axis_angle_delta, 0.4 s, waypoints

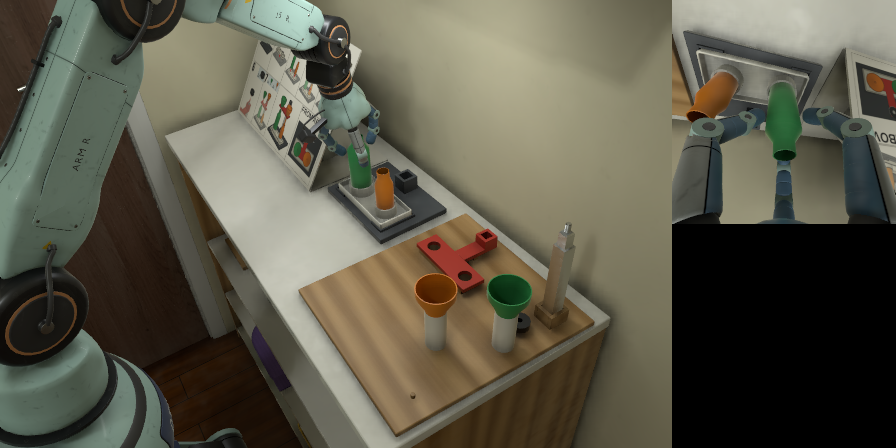R 540 213 115, 24 9 -97, 26 95 16, 49, tips 0 -33 146, 29 16 146, -28 16 146. Base. Camera 115 -603 714, 31 70 -65, 87 -48 -11

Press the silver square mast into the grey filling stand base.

position: 0.4 -2.0 6.3; rotation: 0.02 0.30 -0.95 2.1; gripper: 5.0; thumb: 0.0 0.0 0.1; index: 0.0 0.0 0.0; middle: 0.0 0.1 0.1
